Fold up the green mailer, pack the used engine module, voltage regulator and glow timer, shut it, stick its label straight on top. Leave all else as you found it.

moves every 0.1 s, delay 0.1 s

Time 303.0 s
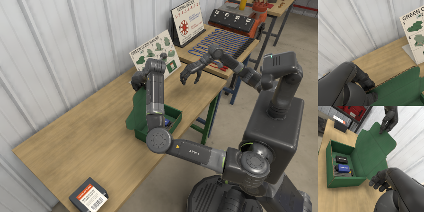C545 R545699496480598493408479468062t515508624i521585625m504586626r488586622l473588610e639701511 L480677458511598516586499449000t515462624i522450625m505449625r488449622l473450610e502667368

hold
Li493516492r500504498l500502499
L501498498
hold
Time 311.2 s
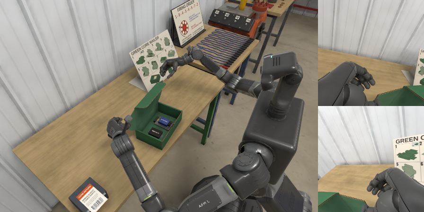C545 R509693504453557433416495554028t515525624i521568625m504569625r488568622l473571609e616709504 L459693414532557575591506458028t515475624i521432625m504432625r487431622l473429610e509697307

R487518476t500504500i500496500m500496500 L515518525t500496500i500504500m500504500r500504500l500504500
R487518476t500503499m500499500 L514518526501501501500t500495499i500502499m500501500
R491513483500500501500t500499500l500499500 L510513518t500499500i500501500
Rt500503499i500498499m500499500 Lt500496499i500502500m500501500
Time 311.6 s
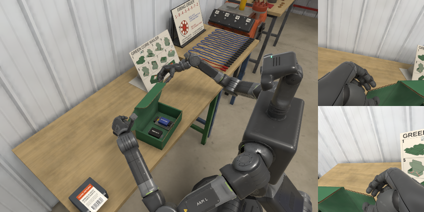C545 R503701495453557433415493553019t515530624i521563625m504565625r488564622l473566609e614714500 L464701424532557575590507456017t515469624i521437625m504435625r487436622l473434610e508702312

Rt501510497i500494498m500497499 L502499500t501491497i500505499m500503499
Rt500499500i500499500m500500501r500498500l500499500 Lt500499500i500501500m500503500r500502500l500502500
Rt499500502i500498501m500496501r500495500l500495500 Lt500500501i500503500m500504500r500505500l500506500
Rt499498502r500494500 Lt499502502i500502501r500505500
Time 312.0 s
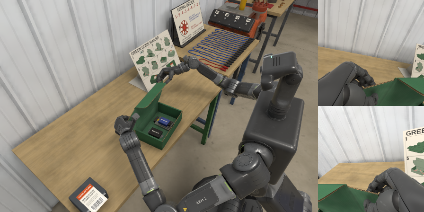C545 R503701494453557433415493553015t515532624i521560625m504563626r488562622l472564609e614714500 L464701424532557575590507457011t515466623i521440625m504439625r487438622l473436610e508702312

Rt500502501i500496501m500494500r500494500l500495500 Lt500498501i500504501m500504501r500505500l500506500
Rt500505500i500495500m500494500r500494500l500495500 Lt500497500i500504500m500504500r500505500l500506500
Rt500505500i500494500m500494500r500494500l500495500 Lt500495500i500506500m500505500r500505500l500506500
Rt500505500i500493500m500494500r500495499l500495500 Lt500495500i500506500m500505500r500505500l500505499
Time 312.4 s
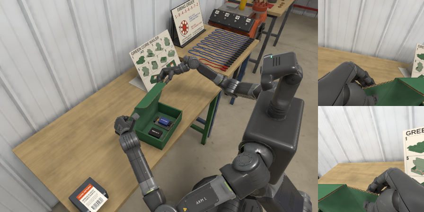C545 R503701495453557433415493553006t515536625i521556626m504556626r488555622l472558609e614714500 L464701424532557575590507457005t515464624i521444626m504443625r487444622l473443610e508702312

Rt500505500m500495500l500495500 Lm500505500r500504500
Rt500503499i500497499m500499499r500499499l500495500 Lt500498499i499504499m499500500r500505500l500503500
Rt501512495i500494497m500498498r500499499l500495500 Lt501488496i499507497m500501499r500502499l499503500
Rt502520491i499490495m500496497r500498499 Lt502480491i499510495m500503497r501503499
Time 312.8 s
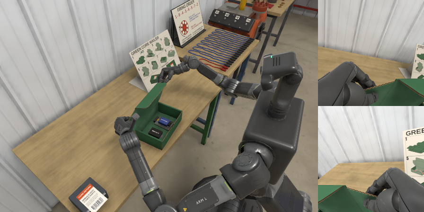C545 R503701494453557433415493553000t515538625i521552626m504553625r487552621l472551609e614714500 L464701424532557575590507457000t515462625i521448626m504447625r487448622l473448609e508702312

Rt503523490i499488495m500494497 Lt503476489i499512494m500505497r501504498l500502500
Ri499487495 Lt502478491m500504498r501504498
Rt502521491r501497499 Li499514494m501505498
Rm501494497 L500498499i499514495l500501500
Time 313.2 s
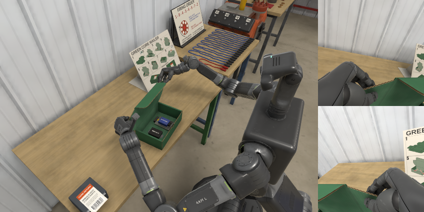C545 R503701494453557433415493553000t515540624i522552626m503552625r487552621l472549609e614714500 L464701424532557575590507456000t515460624i521447625m504447624r488448622l473450609e508702312

R501498500i498487494
hold
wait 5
L501497498
hold
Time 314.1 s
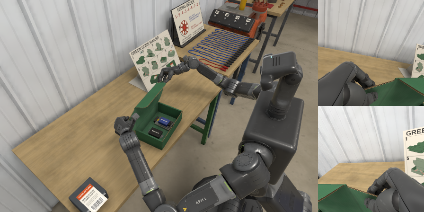C545 R503701494453557433415493553000t515540624i520552625m504552625r488552621l472549609e614714500 L464701424532557575590507456000t516460624i522448626m505447625r488448622l472451609e508702312

hold
hold
R505499498500509500500 L504499497500491501500
R508500496500517501500 L508499496501483501500
R511499493500521502500 L513498495502479500500
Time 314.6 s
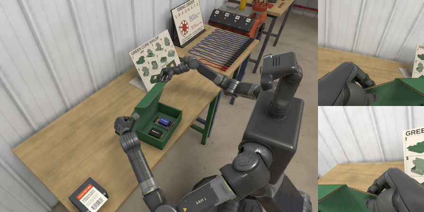C545 R503701494448557437420493559000t515540624i520552625m504552625r488552621l472549609e617716500 L465701424526558578593507464000t516460624i522448626m505447625r488448622l472451609e510702310

R510499492499521501500 L513499496502479499500
R509500491497522500500 L512499498502478498500
R507500490496522500500 L512499500502478497500
R507500488495521500500 L514499501502479496500
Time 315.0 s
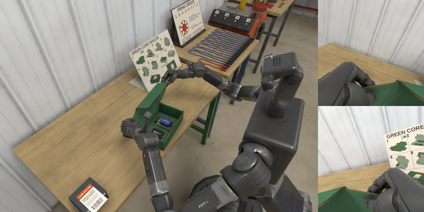C545 R507701492430555454442493581000t514540624i520552625m504553625r488554622l472549609e619723495 L468701422502555583600507493000t515460624i521448626m505447625r487446622l472451609e513709312

R506500487494520500500 L515499502502479495500
R506500485493520499500 L516499503503480493500
R505500484491519499500t503516494i500491496m500495498r500496498 L517499505504481492500t503483493i499509496m500503498r501505498
R503500482491517499500t501505498i500497499m500498499r500499500 L518499507505483492500t501494499i500503499m500501500r500502499e501512533
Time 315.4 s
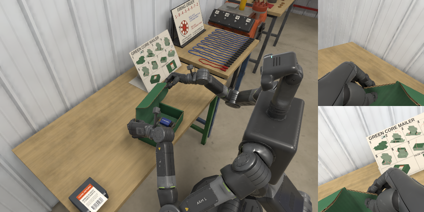C545 R509701488419552474471502596000t514540624i520552625m504553625r487553622l472549609e613729486 L473701422479553582596498526000t515460624i521448626m505447625r487446622l472451609e514717322

R502500481492514500500t500499500i500501500m500501500r500501500l500501500 L518499508504486493500t500501500i500499500m500499500r500499500l500499500
R501500480494509501500t500499500i500501500r500502500l500502500 L518500510503491496500t500501500m500499500r500498500
R500500480497505502500t500498500i500501500m500502500r500503500l500503500 L517500511503495499500t500502500i500499500m500498500r500497500l500497500
R498500482t500498500i500501500m500502500r500503500l500503500 L516499511t500503500i500500499m500498500r500497500l500497500
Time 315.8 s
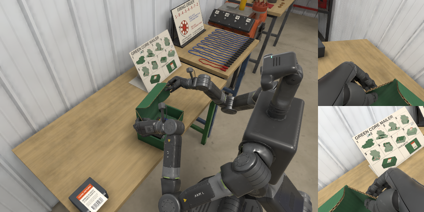C545 R510701482415550483485509598002t514538624i520556626m504555626r487555622l472551609e607732478 L478701425470550581591491540002t514462624i522444627m505445625r487445622l472450609e515720332

R497500483500500502500t500495500i500505499m500506500r500507500l501506500 L514500512501500501500t500506500i500494500m500495500r500493500l500494500
R496500484501500502500t501488500i500511498m501512499r500509500l500515500e495502494 L512500513501500501500t500512499i500488498m500489499r500491500l500483500
R495500484501500502500t501486500i501512498m501514499r500510500e494502494 L512500513501500502500t501515499i499489496m500487499r500491499
R494500485501500502500t501492500i502509498m500508500r500507500l500508500e493502493 L511500514501500502500t501508500i499492496m499487499r500493500l500490500
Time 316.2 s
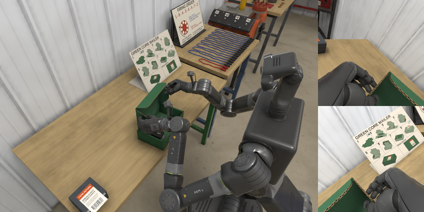C545 R509700476413547485488508599027t515527624i520569625m504567625r487565622l472564609e605734476 L483700429466547582590491542028t515474624i522429626m505433625r487435622l472435609e516722337

R494500485501500502500t500498500m500504500r500504500l500506500e494502492 L510500513501500502500t500501500i498498497m499492499r500496500l500495500
R495500489 L507501509i499502499m499496500l500497500
Ri501498500m500499500 L504501505t500498500i500506500m500503501
Rt500501500i501495500m500498500 Li500509500m500506501
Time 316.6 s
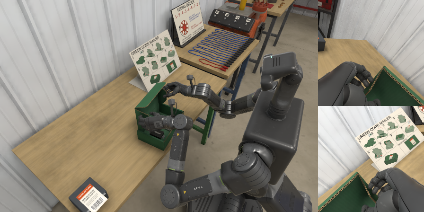C545 R507701473412545487489507599034t515524624i521576624m504572625r487569622l472570609e604734473 L485700432464545582590493543036t515475624i520422624m504425624r487431622l472430609e517723340

Ri501493500m500497500 Li500510500
Ri500492500 Li500511500m500504500
R500499499500499499500t500494500i500498500m500505500r500506500l500507500 L502500501t500507500i500504500m500495500r500493500l500493500
R505498505499498497500t500488500i500505500m500511500r500512500l501511500 L499499494498503498500t500512500i500496500m500488500r500488500l500489500
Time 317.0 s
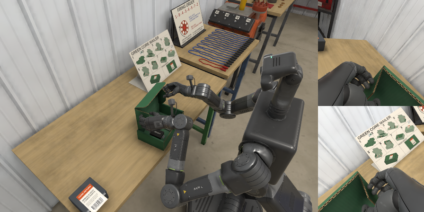C545 R507701473412545487489507599033t515524624i522573625m504570625r487570622l472572609e604734473 L485700432464545582590493543032t515476624i520428625m504430625r487430622l472428609e517723340

R511497512499496496500t500484500i500513500m500515500r500516500l501514500 L496498485497504497500t500516500i501488500m500484500r500487500l500485500e494493483
R519492517500494496500i500513500l501509500 L496493475496505497500i501487500r500489500e492489473
R524487518502493496500i500510500 L497487470496506499500i501489500
R525484518504491497500i500502500l500503500 L497484470495509502500i500497500
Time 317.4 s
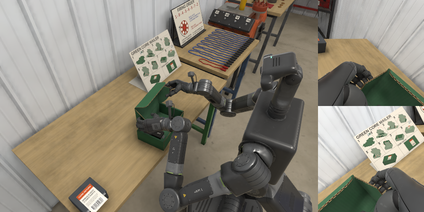C545 R513699478415549482484509598061t515509624i522587625m504584625r487585622l473586609e608732480 L483699425470549582592491539061t515491624i521415625m504415625r487416622l472413609e515719331

R521485516507488497500i499498500 L496485474493512505500
R513488515511484496500 L494487482491516508500i500502500
R505490513514481496500 L491491490489519510500
R499493512516478496500 L489493495488522511500
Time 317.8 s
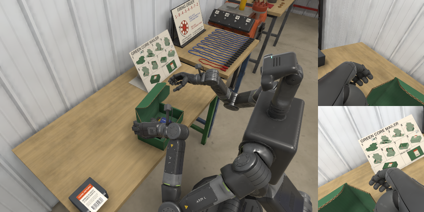C545 R520694484422556473466498594062t515508624i521586625m504585625r487586622l473588609e616727490 L482694415481556581598502521063t515492624i521414625m504414625r487414622l472413609e513712316

R496494512518477496500e519476527 L488494497487524513500
R495494511518476496500 L489494499487524513500
R495495510518476495500 L489495500487524513500
R494495510518476495500 L488495501487524514500
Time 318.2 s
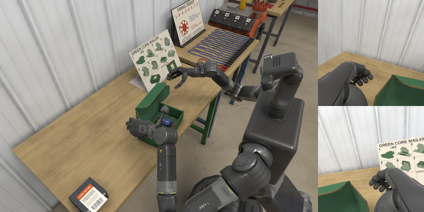C545 R518692489436568465437480575062t515508624i521586625m504585625r487586622l473588609e623717501 L477692414496569572597520486063t515492624i521414625m504414625r487414622l472413609e511702306

R493495510518476496500 L488495501487524514500
R493495509518476496500 L489495501487524513500
R494495509518477496500 L490496501487524513500
R493496508519476496500 L490496502487524514500
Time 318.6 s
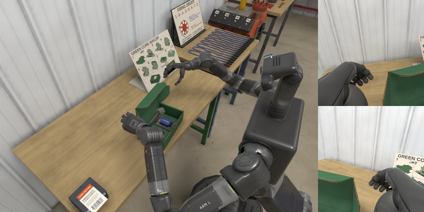C545 R516691493456583466413469537062t515508624i521586625m504585625r487586622l473588609e621707507 L472691414505583555578531446063t515492624i521414625m504414625r487414622l472413609e508694306

R492497506518476496500 L490497504487524514500
R490499504518476496500 L491499507487524513500
R486503502518478496500 L492504512488523513500
R476513492513484497500 L495513524491517510500
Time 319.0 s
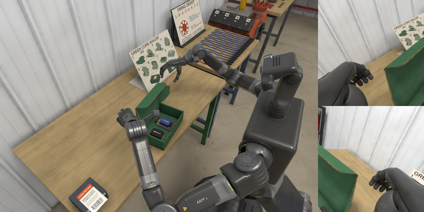C545 R512691496469592474405469502062t515508624i521586625m504585625r487586622l473588609e612699508 L468691416506592539553531421063t515492624i521414625m504414625r487414622l472413609e503690314

R470520484507491498500 L498520533495509506500
R479516487503496499500 L500516525498503502500
R492505494 L501505510
L502498500500500501500
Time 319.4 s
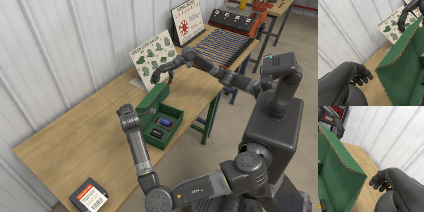C545 R503698492475595480405472488062t515508624i521586625m504585625r487586622l473588609e604699505 L466698426504595532540528413063t515492624i521414625m504414625r487414622l472413609e501692323

hold
hold
hold
hold
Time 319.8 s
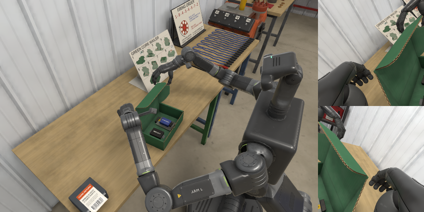C545 R503698491475595480405472488062t515508624i521586625m504585625r487586622l473588609e604700505 L467698426503595532540528413063t515492624i521414625m504414625r487414622l472413609e501692323

R501499500 L500499500
R501499500 L500500500
hold
hold
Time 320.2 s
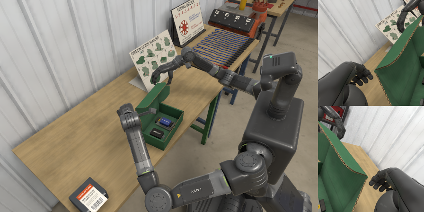C545 R503698492475595480405472488062t515508624i521586625m504585625r487586622l473588609e604700505 L466698426503595532540528413063t515492624i521414625m504414625r487414622l472413609e501692324

hold
R500503490505496502500 L510502505499503505500
R498506481509492502500 L517505510497506508500
R497505478503493498500 L518505512497506501500
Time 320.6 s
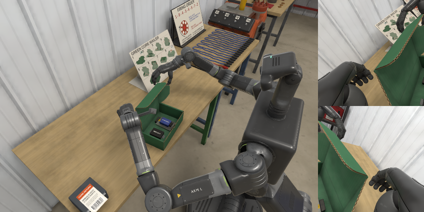C545 R502700488474595484406471481062t515508624i521586625m504585625r487586622l473588609e604701504 L470699428499595530535529411063t515492624i521414625m504414625r487414622l472413609e501692324

R497501483493497495500 L514502511499503491500
R497500484487500493500 L513500512501500485500
R498500483486501494500 L514500511503499485500e499501509
R504502481490501500500 L519502506505500491500t501499500
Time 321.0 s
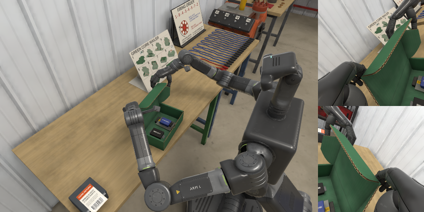C545 R501700482482595473405476482063t514507624i521586625m504585625r487586622l473588609e599701502 L475700432513594530537524410064t514493624i521414625m504414625r487414622l472413609e501693329

R511505480494500506500 L522505500507500498500
R518508482499498510500t502502501 L524507495509501505500t502498500
R521510485501496513500t503502501 L524510491511503508500t502498500
R521514488502495514500 L521513489511505508500t502498501
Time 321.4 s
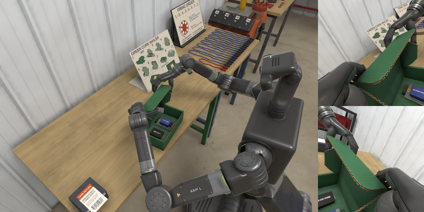C545 R506703474474591467407467482063t513507624i521586625m504585625r487586622l473588609e608709501 L483703433514591540535533413063t514492624i521414625m504414625r487414622l472413609e504699321

R520516490501495513500 L519516488511506508500
R519518492501495512500t503502500i501498500 L518518488510506508500t503498501i500501501
R518519493501494513500 L516520488510506508500
R516520494501492512500i501498501 L514521489510507507500i500503500
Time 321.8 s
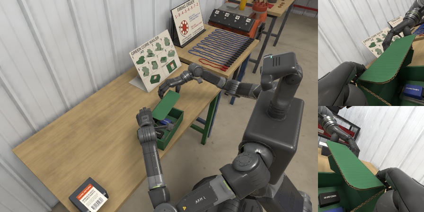C545 R513709470459585466417450475062t515509625i521586625m504585625r487586622l473588609e622719499 L490709428507585553523550417063t515491625i521413625m504414625r487414622l472413609e511705310

R514521496501492511500i500498501 L511521490509507506500t501498500m500501500r500505500l500504500
R509514498500495507500 L506514494505505504500t500492499i500506500m500503500
Rt501501500i500497500 L503505498502502501500t500486499i500509500m500504500
R501499500500500500500 Lt500492499i500506500m500502500
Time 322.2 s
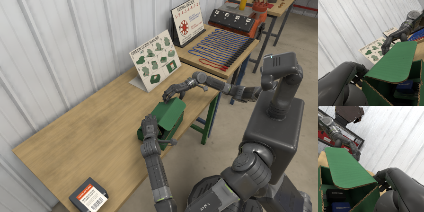C545 R518716469452579462427440468062t516508625i521587626m504585625r487586622l473588609e628724496 L494716425505579561513560421056t515486624i521414625m504417625r487419622l472417609e516709305

Ri500497500 Lt501496500i500507500m500503500r500503500l500503500
Ri499497500 Lt501498500i500508500m500504500r500506500l500506500
R501499499t500501500 Lt501498500i500507500
R504496499500502495500 L503497497495499498500t501500500i500505500m500501500
